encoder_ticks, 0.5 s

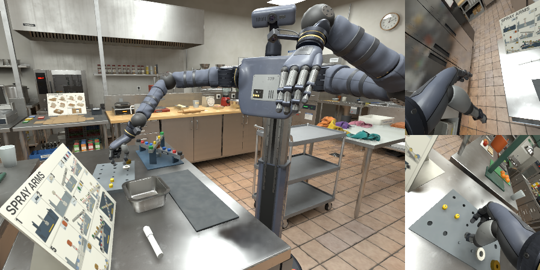R joints 84 68 -119 84 45 -38 81, 553 -518 992, -1 0 -100, 85 -53 0, 15, tips 15 26 125, 15 68 126, 6 43 74, -10 40 66, -21 39 60. L joints 81 49 -53 107 63 -97 47, 564 237 1328, 0 0 -100, -100 0 0, 96, tips 15 12 123, 21 -106 124, 4 -106 125, -13 -107 122, -28 -104 102. Torso joints 888. Base. Camera 1100 383 1392, -77 -58 -26, -60 80 1
3004,2824,691,3005,2561,1610,2969,15,15,26,125,15,68,126,6,43,74,-10,40,66,-21,39,60,2971,2609,1444,3268,2763,944,2579,96,15,12,123,21,-106,124,4,-106,125,-13,-107,122,-28,-104,102,888,0,0,2048

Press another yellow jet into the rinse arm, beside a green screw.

2969,2756,695,2912,2592,1676,2928,15,15,26,125,15,68,126,6,43,74,-10,40,65,-21,40,60,2970,2609,1444,3267,2763,945,2579,96,15,12,123,21,-106,124,4,-106,125,-13,-107,122,-28,-104,102,888,0,0,2048
